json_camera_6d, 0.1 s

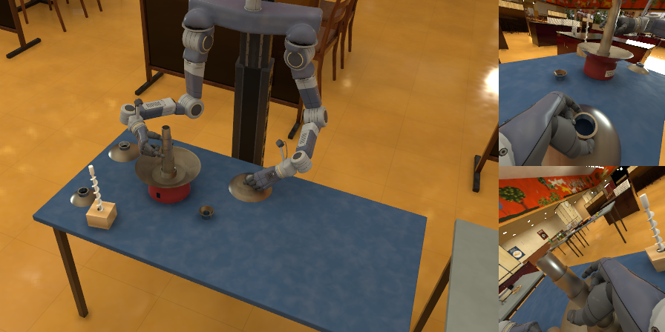R -318 -64 1801, 91 41 2, -25 60 -76, 45, tips 15 5 124, 15 88 125, 6 43 70, -10 41 61, -21 39 55. L 10 56 1951, -48 20 85, 76 -38 52, 33, tips 15 -13 124, 15 -80 125, 6 -44 74, -10 -40 66, -22 -39 60. Base. Camera 1338, 6 -76 -64
{"right": {"position": [-0.318, -0.064, 1.801], "rotation": [0.322, -0.689, -0.649, -0.247, 0.601, -0.760], "gripper": 0.045, "thumb": [0.015, 0.005, 0.124], "index": [0.015, 0.088, 0.125], "middle": [0.006, 0.043, 0.070], "ring": [-0.010, 0.041, 0.061], "little": [-0.021, 0.039, 0.055]}, "left": {"position": [0.010, 0.056, 1.951], "rotation": [-0.429, -0.903, -0.028, 0.763, -0.379, 0.524], "gripper": 0.033, "thumb": [0.015, -0.013, 0.124], "index": [0.015, -0.080, 0.125], "middle": [0.006, -0.044, 0.074], "ring": [-0.010, -0.040, 0.066], "little": [-0.022, -0.039, 0.060]}, "base": [0.000, 0.000, 0.000]}

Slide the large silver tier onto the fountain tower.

{"right": {"position": [-0.318, -0.064, 1.801], "rotation": [0.322, -0.689, -0.649, -0.247, 0.601, -0.760], "gripper": 0.046, "thumb": [0.015, 0.004, 0.124], "index": [0.015, 0.088, 0.125], "middle": [0.006, 0.043, 0.074], "ring": [-0.010, 0.040, 0.065], "little": [-0.021, 0.040, 0.058]}, "left": {"position": [0.010, 0.055, 1.951], "rotation": [-0.429, -0.903, -0.028, 0.763, -0.379, 0.524], "gripper": 0.018, "thumb": [0.016, -0.021, 0.123], "index": [0.016, -0.071, 0.124], "middle": [0.006, -0.044, 0.073], "ring": [-0.010, -0.040, 0.065], "little": [-0.022, -0.039, 0.059]}, "base": [0.000, 0.000, 0.000]}
